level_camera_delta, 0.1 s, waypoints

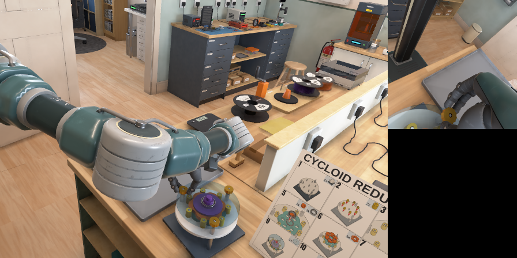R 34 540 590, 1 100 -3, -92 2 38, 18, tips 15 30 124, 23 62 125, 6 62 125, -10 43 56, -22 42 51. Base. Camera 659, 6 51 86, 99 -12 0

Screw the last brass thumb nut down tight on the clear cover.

R500500500501578499485t504519494i499492497m500491496r500500500l500500500 B500500500
